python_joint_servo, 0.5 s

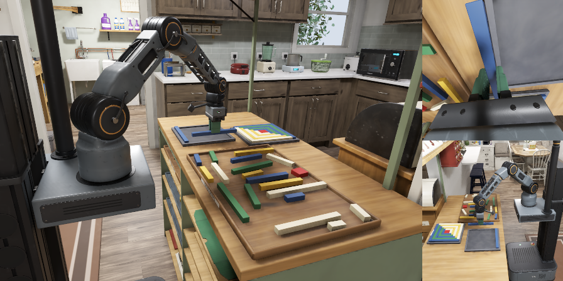R joints -33 41 88 -1 51 34, 512 279 72, 0 -1 -100, 2 100 -1, 17. Torso joints 512. Base. Camera 103 -757 435, 33 88 -35, 94 -35 2
arm.servo_j([-0.572, 0.719, 1.530, -0.015, 0.887, 0.601])
arm.gripper.move(0.017)
torso.move(0.512)
base.move(0.000, 0.000, 0.000)

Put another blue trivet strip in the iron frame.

arm.servo_j([-0.627, 0.788, 1.463, -0.011, 0.882, 0.653])
arm.gripper.move(0.000)
